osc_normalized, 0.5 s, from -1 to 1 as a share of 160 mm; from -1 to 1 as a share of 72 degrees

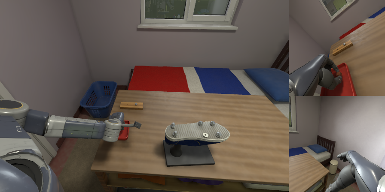R 302 -501 374, 61 8 -79, 60 -70 39, 96, tips 15 -12 123, 21 106 124, 4 106 125, -13 107 122, -28 104 102. L 511 320 37, 23 7 -97, -85 -47 -24, 4, tips 15 -33 124, 16 -59 125, 7 -45 63, -10 -43 56, -22 -42 51. Base. Head 22 39. Camera 112 31 637, 72 29 -63, 37 -93 0

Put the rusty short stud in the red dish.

[0.000, 0.000, 0.000, 0.000, 0.000, 0.000, -1.00, 0.000, 0.000, 0.000, 0.000, 0.000, 0.000, 0.000, 0.000, 0.000, 0.000, 0.000, 0.000, 0.000, 0.000, 0.000, -0.001, -0.002, -0.069, 0.000, 0.000, 0.000, 0.86, -0.004, 0.084, 0.021, -0.011, -0.082, 0.022, 0.000, 0.000, 0.000, 0.000, 0.000, 0.000, 0.000, 0.000, 0.000, 0.000, 0.000, 0.000, 0.000, 0.000]
